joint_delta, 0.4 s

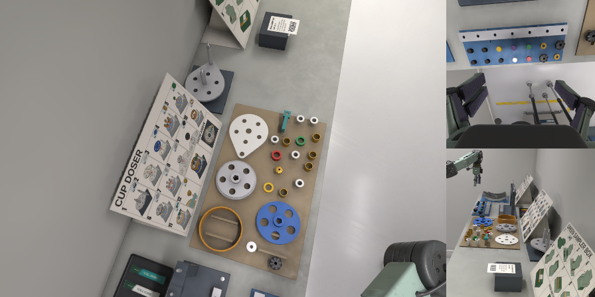R joints 10 111 -79 78 109 -104 73, 694 299 211, 0 0 -100, 0 -100 0, 120. Torso joints 605. Base. Camera 865 87 961, 19 -34 -92, -94 -33 -7

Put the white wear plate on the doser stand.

R500500500501500500500501 B522455501
